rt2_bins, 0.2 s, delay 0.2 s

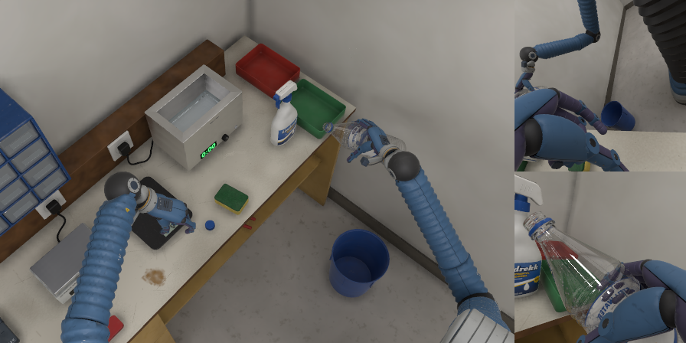R 576 -680 915, 58 10 -81, 55 -78 30, 85, tips 15 -4 145, 22 100 140, 6 91 143, -10 97 138. L 760 -88 976, 0 0 -100, 76 65 0, 33, tips 15 -7 144, 15 -75 143, 6 -35 79, -9 -32 70. Camera 218 196 2272, 33 -38 -86, -75 -66 1

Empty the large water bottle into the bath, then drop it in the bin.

0 114 130 93 142 124 117 101 128 128 128 128 128 128 128 128 128 128 128 128 128 128 128 128 128 128 185 128 128 128 128 128 128 128 128 128 128 128 128
